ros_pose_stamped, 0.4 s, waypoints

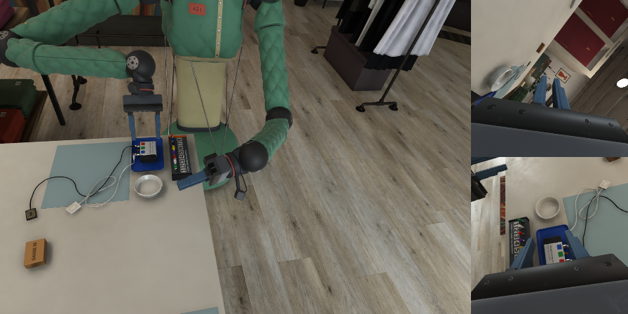R 726 -220 97, 67 6 -74, 10 -100 1, 60. L 932 -114 114, 34 -93 -14, 43 3 90, 13. Camera 1421 -114 726, -68 18 -71, 13 98 12
right_pose: {position: {x: 0.7255, y: -0.2205, z: 0.0967}, orientation: {x: -0.932, y: -0.048, z: -0.360, w: 0.012}}
right_gripper: {position: 0.0597}
left_pose: {position: {x: 0.9319, y: -0.1136, z: 0.1143}, orientation: {x: 0.697, y: 0.287, z: -0.027, w: 0.657}}
left_gripper: {position: 0.0129}

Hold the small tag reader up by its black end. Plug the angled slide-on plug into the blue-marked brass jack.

right_pose: {position: {x: 0.7119, y: -0.2219, z: 0.1314}, orientation: {x: -0.932, y: -0.048, z: -0.359, w: 0.012}}
left_pose: {position: {x: 0.9320, y: -0.1136, z: 0.1142}, orientation: {x: 0.697, y: 0.287, z: -0.027, w: 0.657}}
